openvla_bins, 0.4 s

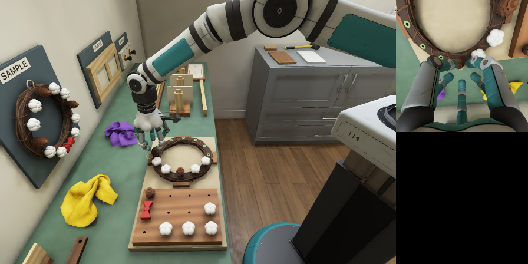R -168 40 791, 0 78 62, -88 30 -38, 38, tips 0 -27 147, 26 -9 147, 16 22 147, -16 22 147, -26 -8 146. Base. Camera 649, -1 -78 -62

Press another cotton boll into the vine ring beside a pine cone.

144 150 66 128 134 133 67 128 128 128 128 128 128 128 128 128 128 128 128 128 128 128 128 128 128
